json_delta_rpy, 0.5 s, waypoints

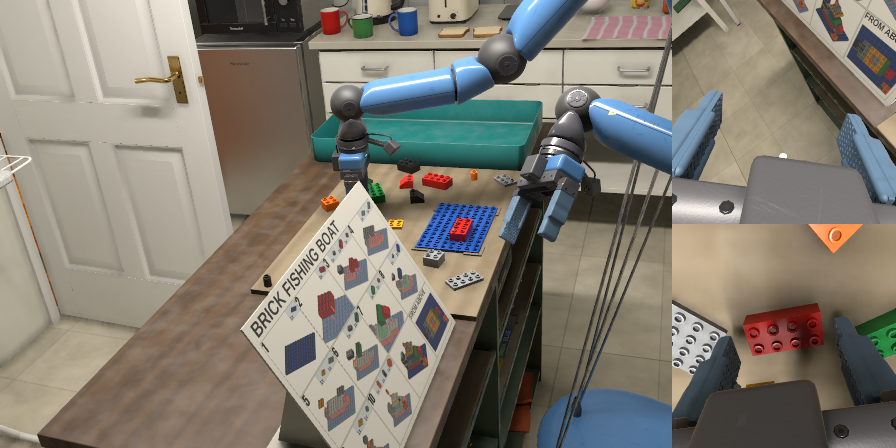R 623 -64 913, 0 0 -100, 4 -100 0, 78. L 256 318 1055, 34 70 -63, 59 -68 -44, 94. Base. Camera 228 1400 1657, 26 -85 -46, -96 -24 -11

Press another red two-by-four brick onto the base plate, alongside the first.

{"right": {"position": {"x": -0.8, "y": 0.0, "z": -20.4}, "rotation": {"roll": 0.0, "pitch": 0.1, "yaw": 0.0}, "grip": 0.40}, "left": {"position": {"x": 0.5, "y": -0.1, "z": -0.1}}, "base": {"forward": 0.2, "left": 0.1, "turn_left": 0.0}}
